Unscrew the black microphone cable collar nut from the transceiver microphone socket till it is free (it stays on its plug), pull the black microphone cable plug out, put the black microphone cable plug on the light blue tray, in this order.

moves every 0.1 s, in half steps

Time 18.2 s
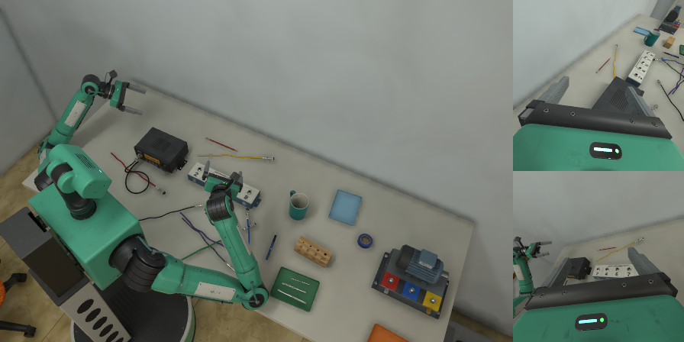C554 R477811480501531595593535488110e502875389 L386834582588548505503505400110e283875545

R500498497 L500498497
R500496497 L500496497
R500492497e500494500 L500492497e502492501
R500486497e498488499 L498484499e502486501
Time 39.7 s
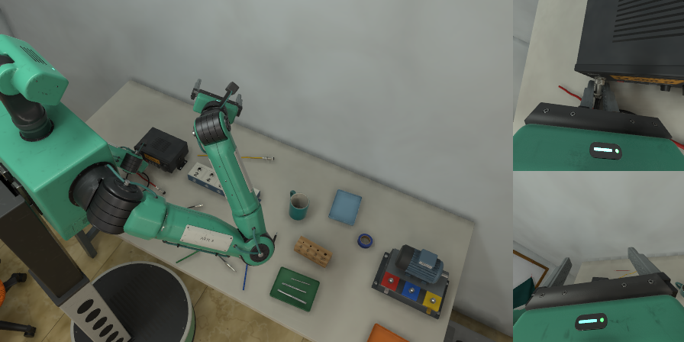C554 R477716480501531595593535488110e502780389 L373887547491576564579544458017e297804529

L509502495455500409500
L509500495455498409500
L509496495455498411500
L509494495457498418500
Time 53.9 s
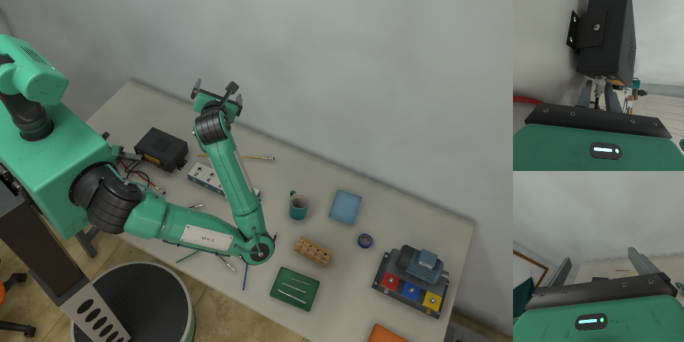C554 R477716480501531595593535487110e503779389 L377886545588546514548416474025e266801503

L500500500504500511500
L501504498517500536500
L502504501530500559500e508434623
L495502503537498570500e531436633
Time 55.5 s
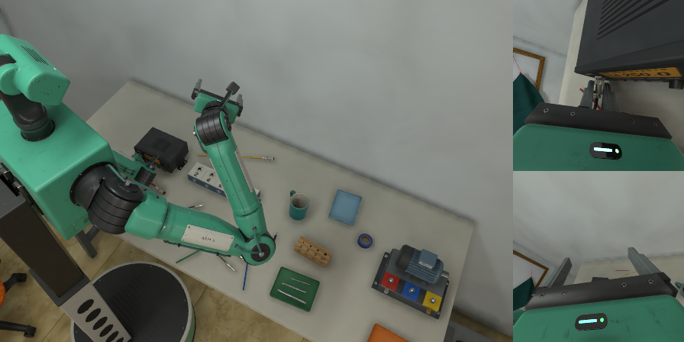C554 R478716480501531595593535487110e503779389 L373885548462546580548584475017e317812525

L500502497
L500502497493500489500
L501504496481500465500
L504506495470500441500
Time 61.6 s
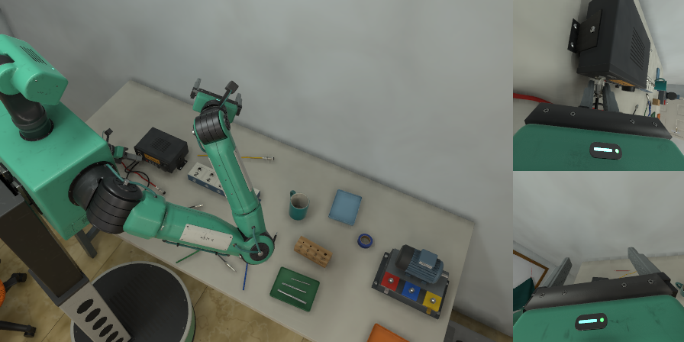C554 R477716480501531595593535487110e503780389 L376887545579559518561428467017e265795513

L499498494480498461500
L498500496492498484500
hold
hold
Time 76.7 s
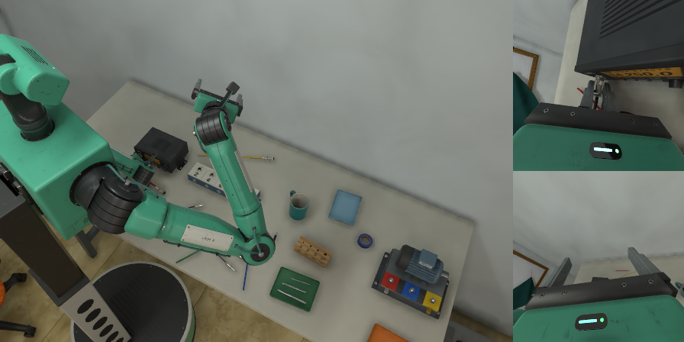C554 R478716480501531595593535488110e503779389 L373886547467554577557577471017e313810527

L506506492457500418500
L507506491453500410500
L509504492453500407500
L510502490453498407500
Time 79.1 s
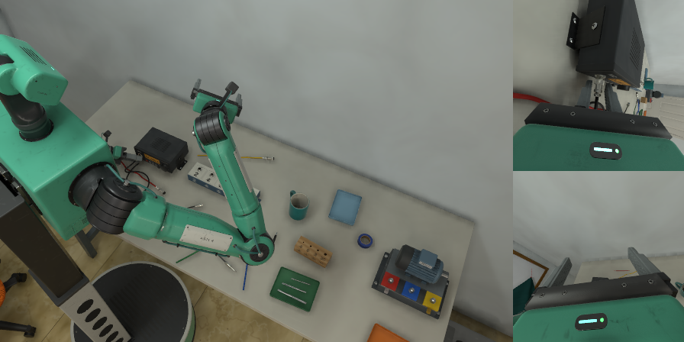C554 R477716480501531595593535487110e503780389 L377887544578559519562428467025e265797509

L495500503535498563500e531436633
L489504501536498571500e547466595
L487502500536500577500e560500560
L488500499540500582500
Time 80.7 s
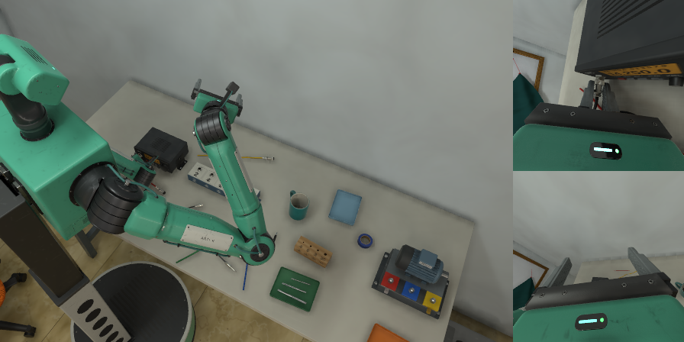C554 R478716480501531595593535487110e503779389 L372885547463549579551582473017e316812524

L504506495472500445500
L505508494461500424500
L508506493455498411500
L509504492453498407500
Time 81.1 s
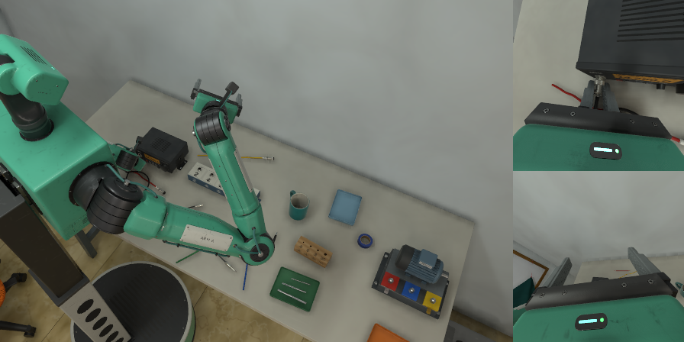C554 R477716480501531595593535488110e502780389 L373887546500580560584533456017e295803529

L509502492453498407500
L509500492453498410500
L509498492454498413500
L509496492459498420500
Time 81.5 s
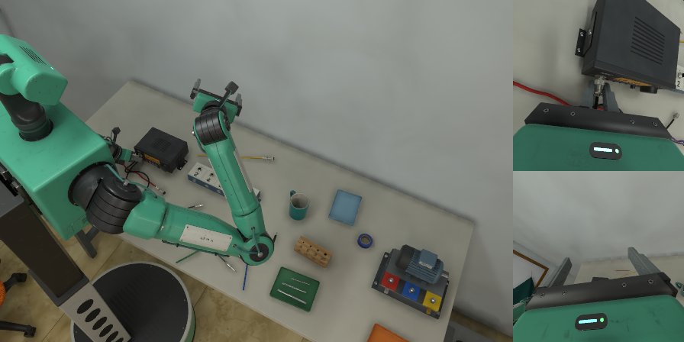C554 R477716480501531595593535488110e502780389 L375887545554578532581461457017e273789530

L509494495461498426500
L508496493463500433500
L504496495465500437500
L499498494475498455500
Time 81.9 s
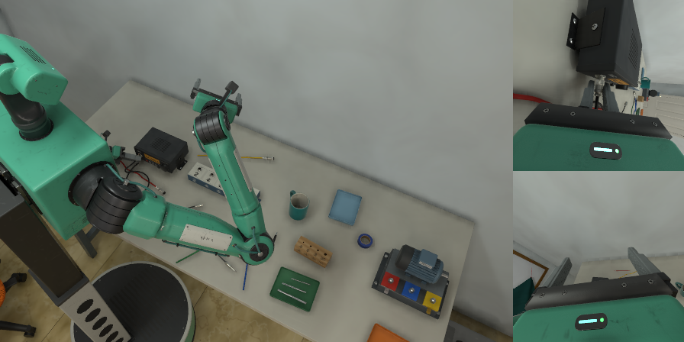C554 R477716480501531595593535487110e503780389 L376886544586550514552419472017e265798508

L498500496489498479500
L497502498497498495500
hold
hold
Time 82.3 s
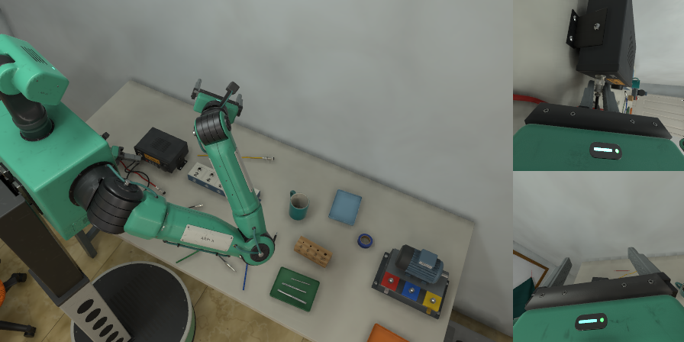C554 R477716480501531595593535487110e503779389 L377886544588545514547416474017e266801503

L498498499500500500500
hold
hold
hold
L498498499
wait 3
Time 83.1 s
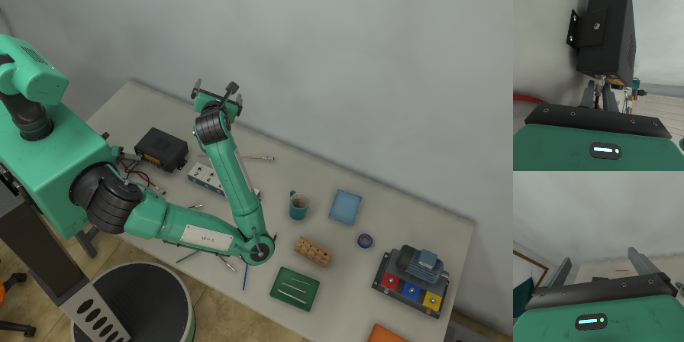C554 R477716480501531595593535487110e503779389 L377886544588545514548416475017e266801503

L498498499500500500510
L498498499500500500508
hold
hold
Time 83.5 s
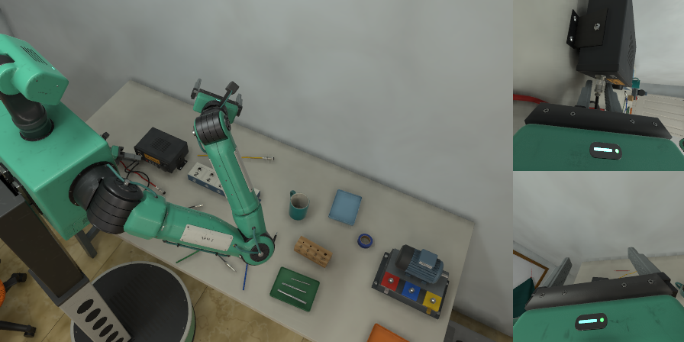C554 R477716480501531595593535487110e503779389 L376886544588546514548416475025e266801503

L500500497502500507500
L501504498515500532500
L502504501530500559500e505436621
L498502503539498574500
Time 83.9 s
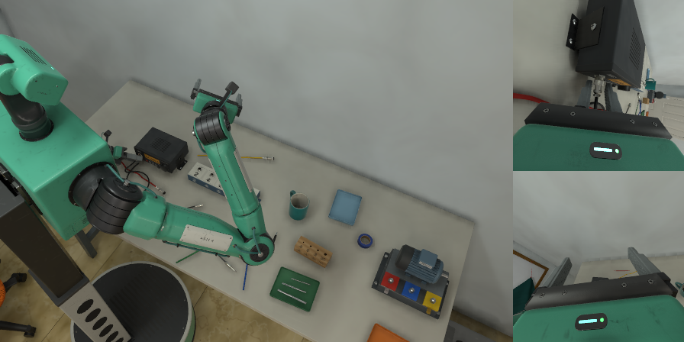C554 R477716480501531595593535487110e503779389 L377887544577561520564431466025e266795515

L489504501540498579500e553458615
L486502502542500583500e569498571
L487500497542502586500e583534534
L490498500544500590500
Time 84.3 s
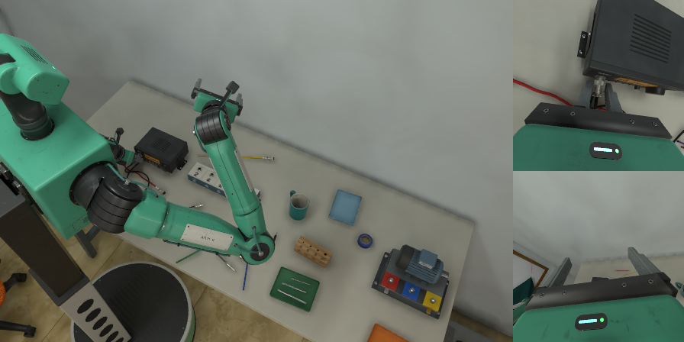C554 R477716480501531595593535487110e503779389 L375887546532584543588490454025e278792531

L492498501547500593500
L493496502547500595500
L495496503547498593500
L498494503541498580500
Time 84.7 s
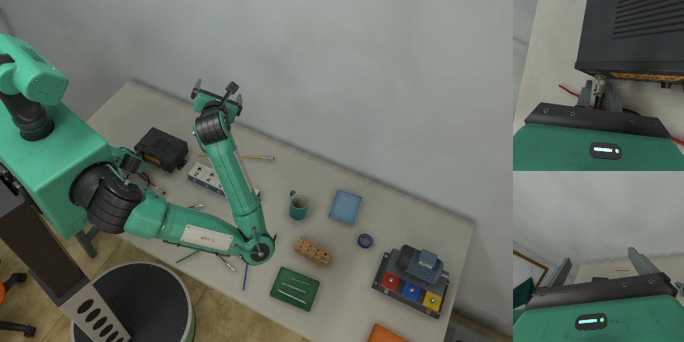C554 R477716480501531595593535487110e503779389 L373887547480568570571560462025e304807528

L498494499532498560500
L497494498522500537485
L497498498509500517500
L498500499
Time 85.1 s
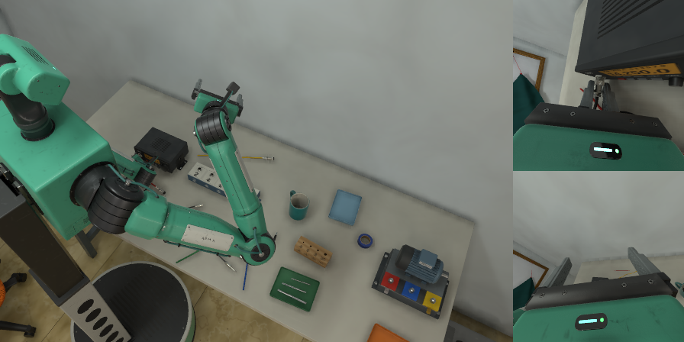C554 R478716480501531595593535487110e503779389 L373885547462546580548584475017e317812524

hold
L501504498493500487500
L502506497481500465500
L504508495470500441500
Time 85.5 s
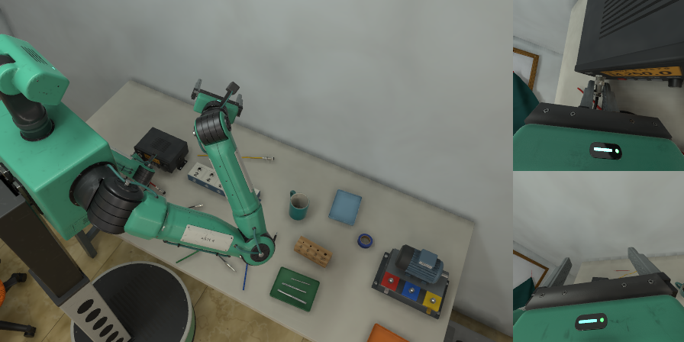C554 R478716480501531595593535488110e503779389 L373885547466554577556577471017e313810526

L505508494460500421500
L506506492453500410500
L509504492451500406500
L510502490453498407500
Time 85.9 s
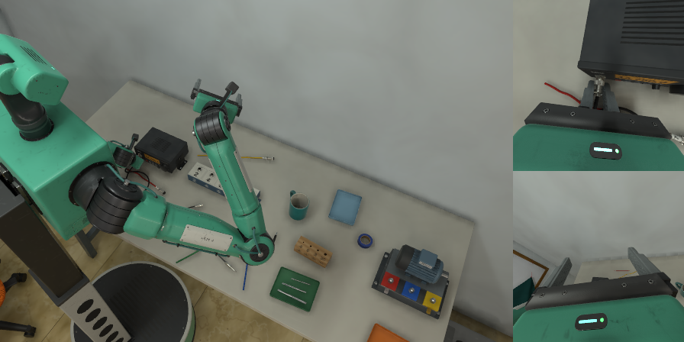C554 R477716480501531595593535488110e502780389 L374887546509583555587521455017e288799531

L510500490453500407500
L510498490453502410500
L510496490457502418500
L510496490461502426500
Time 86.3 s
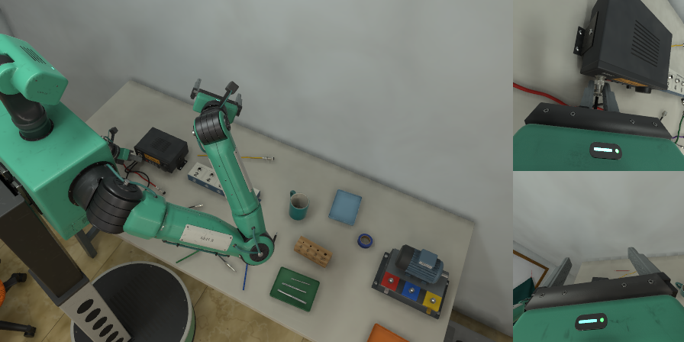C554 R477716480501531595593535488110e503780389 L375887545560575529578453459017e269789527

L507496491465502432500
L502498491468500437500
L499498492476500456500
L498500493489500479500
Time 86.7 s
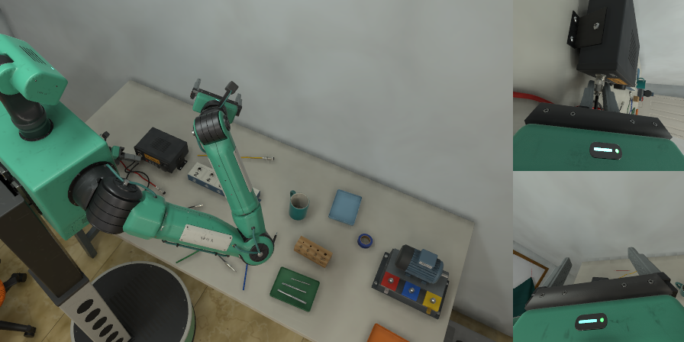C554 R477716480501531595593535487110e503780389 L376886544586548514550418473017e265800504

hold
hold
L498498499500500500500
hold
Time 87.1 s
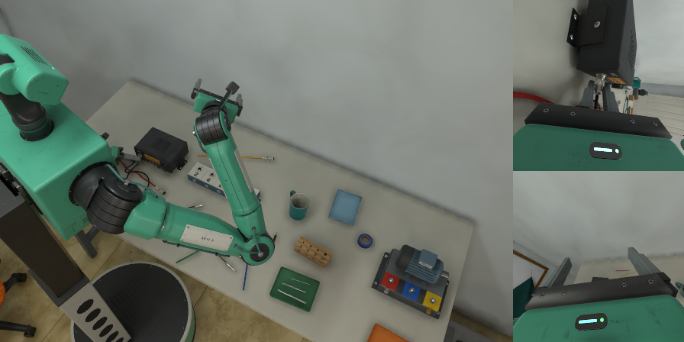C554 R477716480501531595593535487110e503780389 L376886544588546514548416474017e265801502

hold
hold
hold
L498498499500500500511
hold
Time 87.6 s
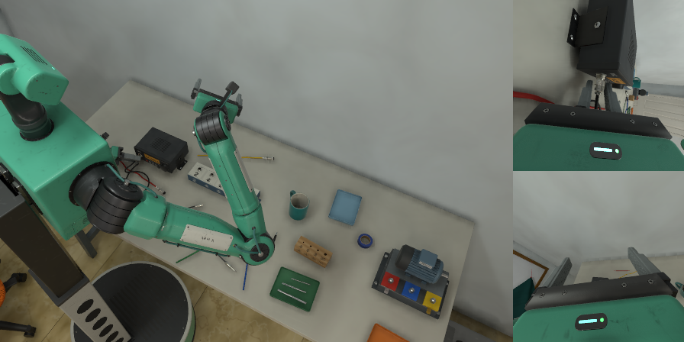C554 R477716480501531595593535487110e503779389 L376886544588546514548416474028e265801502

hold
hold
L500500497505498507500
L497502498520494523500
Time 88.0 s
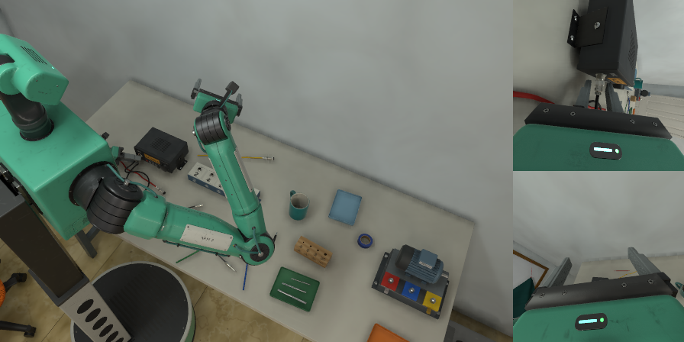C554 R477716480501531595593535487110e503779389 L376887544586549516552419472028e265801503

L495502496535492540500
L494500498548490553500
L493498499554488560500e514488547
L490498500558488563500
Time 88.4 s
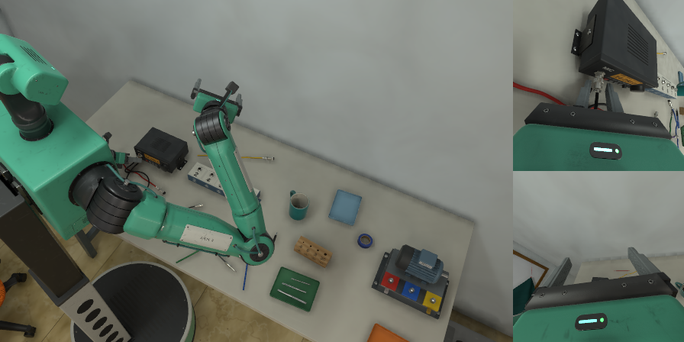C554 R477716480501531595593535487110e502779389 L375887544561567543579458455028e265797509

L488498499552488561500
L491496498545490553500
L494496498532492537500
L497498498516496518500
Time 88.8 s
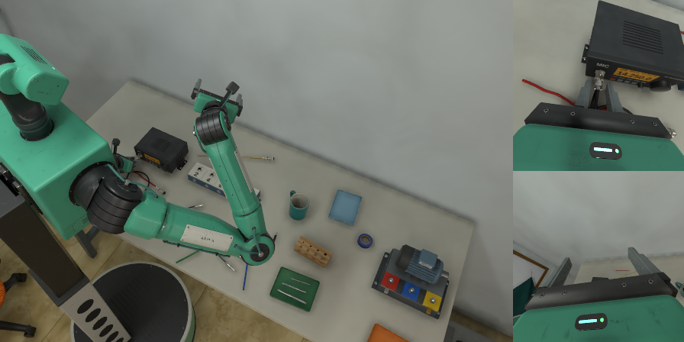C554 R478716480501531595593535487110e502779389 L373886543535567565588499453028e272803508

L497500500
hold
hold
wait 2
L501498498
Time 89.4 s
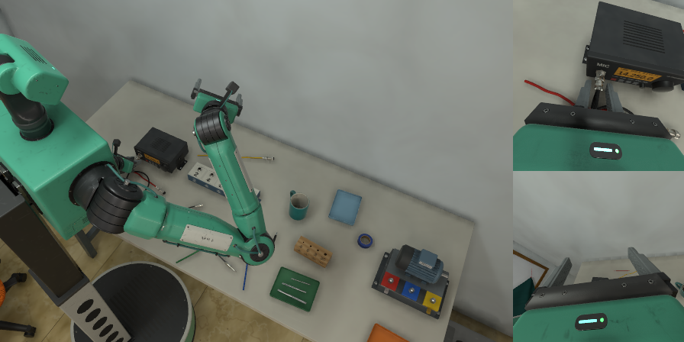C554 R477716480501531595593535487110e502779389 L373886544535567566589500453028e273804508

hold
hold
hold
L500498500500500500494
L498496499502500501472
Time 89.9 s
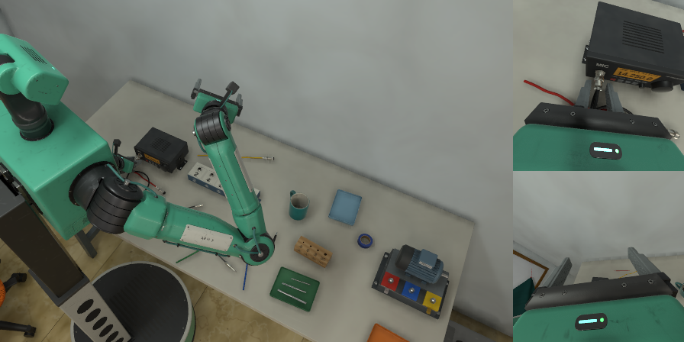C554 R477716480501531595593535487110e502779389 L374886544535567565589500454022e273804508

L500496497
hold
hold
hold
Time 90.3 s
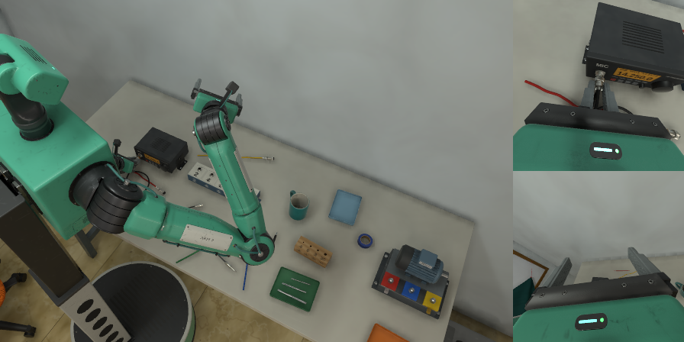C554 R477716480501531595593535487110e502779389 L374886544534567566589501454016e273804508

L498496493
L496496489
L493498487
L492498484
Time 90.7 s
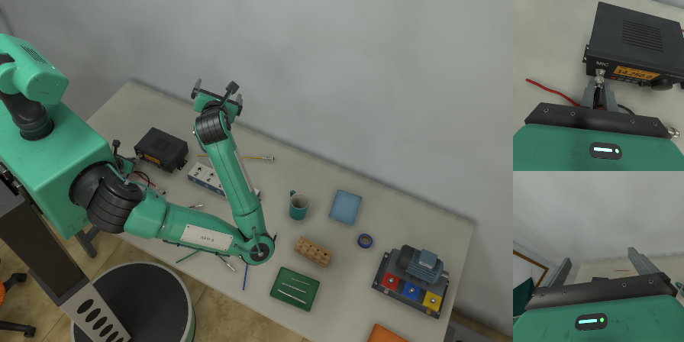C554 R477716480501531595593535487110e502779389 L373886543534567566589500454016e273804507

L490498480
L487498475
L485498470
L485498470
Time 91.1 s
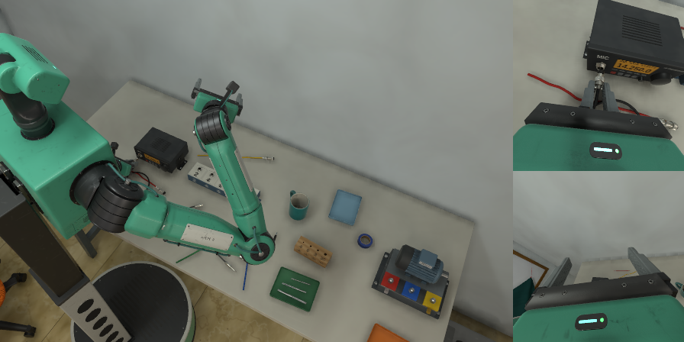C554 R477716480501531595593535487110e503779389 L371885539534567566589500453016e271804506

L493498487
hold
hold
hold
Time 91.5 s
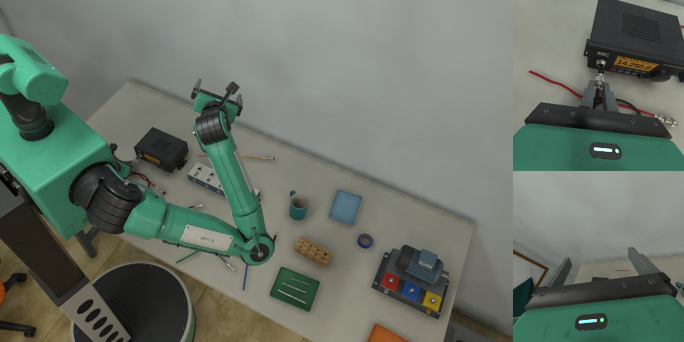C554 R478716480501531595593535487110e502780389 L371886538534567566589500453016e271804505

hold
hold
L497476495
L497452495
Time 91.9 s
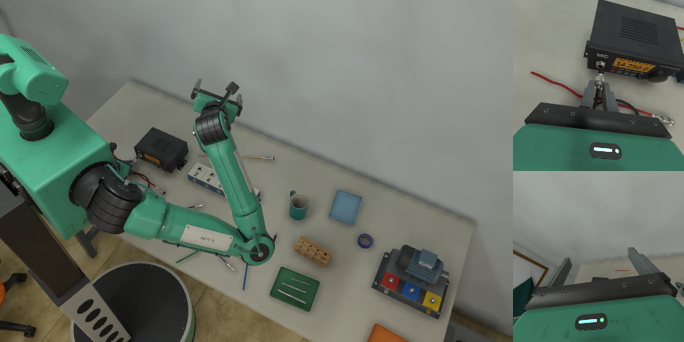C554 R477716480501531595593535487110e502779389 L371883538534567566588500453016e270803505

L498430496
L499416494
L502400491
L505390491
